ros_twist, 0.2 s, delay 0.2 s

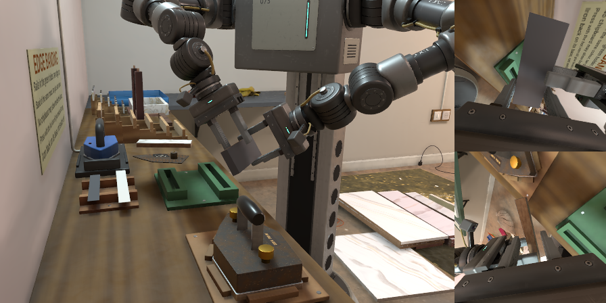R 503 108 158, -14 51 -85, 22 -82 -53, 42. L 463 116 138, 22 -82 -53, 14 -51 85, 54. Camera 1179 590 367, -77 -58 -26, -60 80 1

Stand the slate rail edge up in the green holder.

right_twist: {linear: {x: 0.000, y: 0.000, z: 0.000}, angular: {x: 0.00, y: 0.00, z: 0.00}}
right_gripper: {position: 0.042}
left_twist: {linear: {x: 0.000, y: 0.000, z: 0.000}, angular: {x: 0.00, y: 0.00, z: 0.00}}
left_gripper: {position: 0.045}
